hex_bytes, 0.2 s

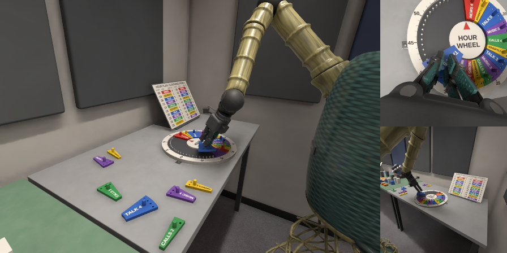R 88 334 779, -33 87 37, 76 1 66, 11. Camera 417, 2 33 94, 100 -5 0

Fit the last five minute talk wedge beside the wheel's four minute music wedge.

7B38198817F380580EFFF
